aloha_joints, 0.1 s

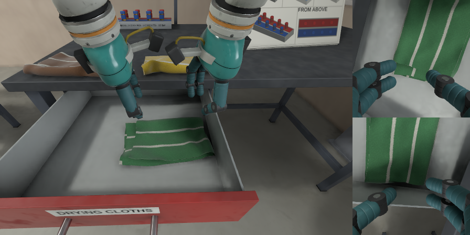R joints 77 43 -75 107 63 -76 64, 456 -54 854, 25 10 -96, 91 31 26, 36, tips 0 -27 145, 12 26 146, -12 26 147. L joints 75 48 -75 113 -121 76 -77, 447 88 852, 29 -8 -95, -91 -33 -24, 37, tips 0 27 146, 12 -26 147, -12 -27 147. Torso joints 480. Base. Head 0 42. Camera 192 0 1041, 74 0 -67, 0 -100 0
[1.303, 0.839, -1.305, 1.980, -2.118, 1.331, -1.351, 0.29, 0.000, 0.027, 0.146, 0.012, -0.026, 0.147, -0.012, -0.027, 0.147, 1.347, 0.745, -1.304, 1.871, 1.092, -1.330, 1.109, 0.29, 0.000, -0.027, 0.145, 0.012, 0.026, 0.146, -0.012, 0.026, 0.147, 0.480, 0.000, 0.000, 0.000, 0.000, 0.734]

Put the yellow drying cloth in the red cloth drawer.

[1.306, 0.839, -1.302, 1.981, -2.111, 1.334, -1.352, 0.29, 0.000, 0.027, 0.146, 0.012, -0.026, 0.147, -0.012, -0.026, 0.147, 1.350, 0.746, -1.302, 1.873, 1.096, -1.333, 1.109, 0.29, 0.000, -0.028, 0.145, 0.012, 0.026, 0.146, -0.012, 0.026, 0.146, 0.480, 0.000, 0.000, 0.000, 0.000, 0.732]
